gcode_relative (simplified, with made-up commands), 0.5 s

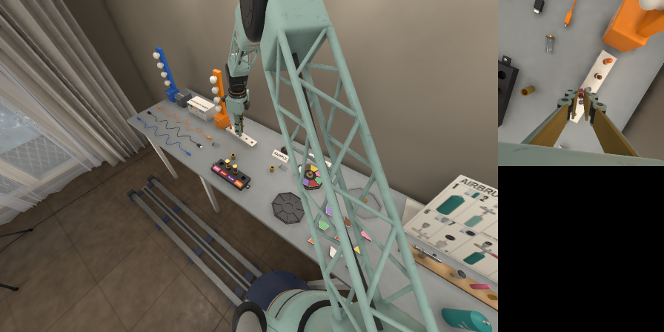R 710 644 78, 1 1 -100, 99 10 1, 13. Base. Camera 46 243 767, 53 27 -81, 45 -89 0

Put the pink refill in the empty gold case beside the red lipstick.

G91 G1 X-112.8 Y-29.5 Z19.6 A-0.1 B0.1 C6.1 S0.0
